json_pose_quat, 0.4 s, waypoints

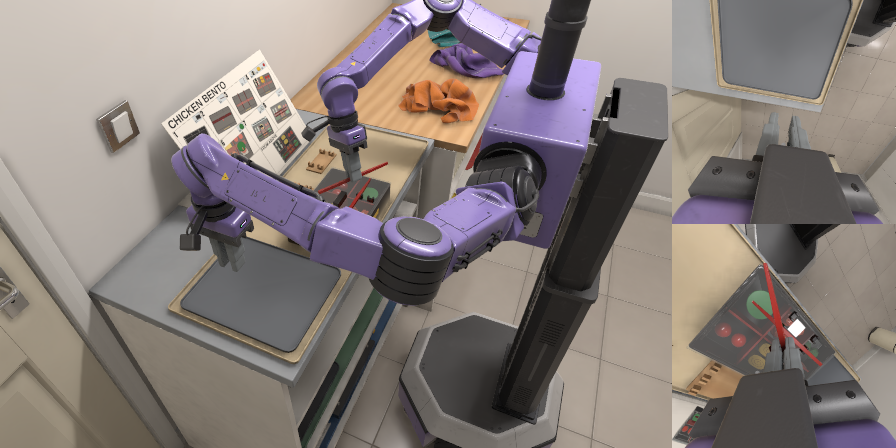R 419 74 127, -24 16 -96, -80 52 29, 7. L 476 482 215, 0 0 -100, -100 1 0, 18. Base. Camera 34 916 850, 34 -64 -69, -90 -43 -4
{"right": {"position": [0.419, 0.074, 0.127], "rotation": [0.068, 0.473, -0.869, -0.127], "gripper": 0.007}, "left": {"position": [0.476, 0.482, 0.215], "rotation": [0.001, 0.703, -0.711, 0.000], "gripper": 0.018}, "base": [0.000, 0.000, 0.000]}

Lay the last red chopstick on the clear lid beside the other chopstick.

{"right": {"position": [0.389, 0.096, 0.122], "rotation": [0.102, 0.615, -0.771, -0.128], "gripper": 0.000}}
